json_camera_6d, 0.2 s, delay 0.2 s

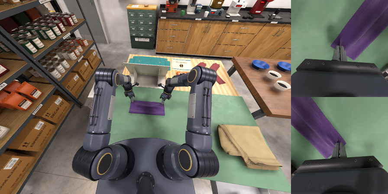R 158 51 892, -18 72 67, 63 -44 64, 2. L -125 33 904, 13 74 66, 47 54 -70, 2. Base. Head 0 55. Camera 1589, 0 -57 -82
{"right": {"position": [0.158, 0.051, 0.892], "rotation": [-0.756, -0.534, 0.379, 0.630, -0.437, 0.642], "gripper": 0.002}, "left": {"position": [-0.125, 0.033, 0.904], "rotation": [0.874, -0.399, 0.278, 0.468, 0.536, -0.702], "gripper": 0.002}, "base": [0.000, 0.000, 0.000], "head": [0.000, 0.960]}

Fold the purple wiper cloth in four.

{"right": {"position": [0.159, 0.051, 0.901], "rotation": [-0.756, -0.539, 0.372, 0.630, -0.444, 0.637], "gripper": 0.014}, "left": {"position": [-0.126, 0.030, 0.916], "rotation": [0.878, -0.394, 0.272, 0.459, 0.529, -0.714], "gripper": 0.014}, "base": [0.000, 0.000, 0.000], "head": [0.000, 0.960]}
